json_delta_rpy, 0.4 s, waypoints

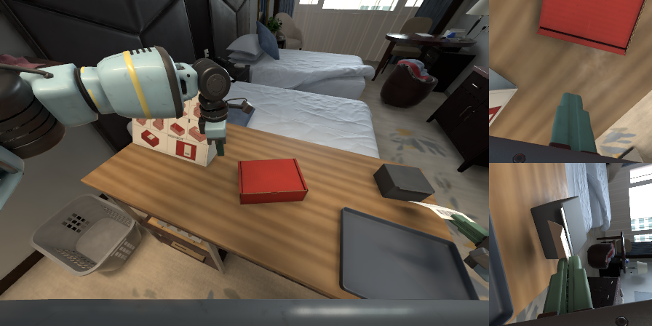R 360 -537 131, 92 -19 -36, 35 -6 93, 0. L 555 73 186, -1 0 -100, -100 -7 1, 0. Base. Head 0 47. Camera 186 0 528, 68 0 -73, 0 -100 0

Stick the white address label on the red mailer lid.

{"right": {"position": {"x": 10.0, "y": 40.0, "z": 30.0}, "rotation": {"roll": 0.9, "pitch": 6.0, "yaw": 2.4}}, "left": {"position": {"x": -0.4, "y": 0.3, "z": 0.3}}, "base": {"forward": -0.2, "left": 0.0, "turn_left": 0.0}}
